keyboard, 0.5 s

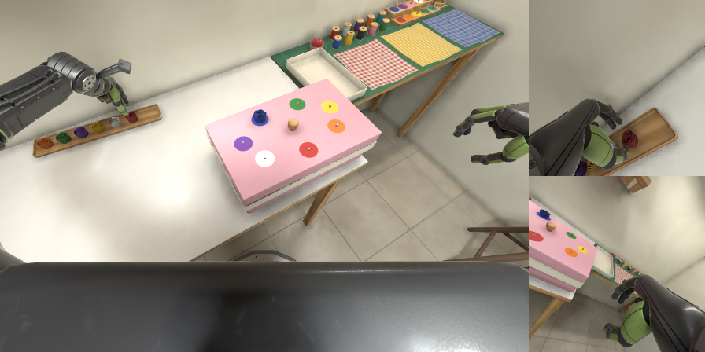R 418 347 258, -1 96 26, -26 -26 93, 43, tips 15 18 124, 24 76 125, 6 76 125, -10 40 66, -21 39 59. L -457 501 523, 0 100 1, 44 1 -90, 38, tips 15 -21 124, 24 -73 126, 6 -73 125, -10 -40 66, -22 -39 60. Base. Head 0 62. Camera 566, 0 88 47, 100 0 0

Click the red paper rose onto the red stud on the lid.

L> d1 f28 x2 index 0 -1 0 middle 0 -1 0 ring 0 0 1 little 1 0 0
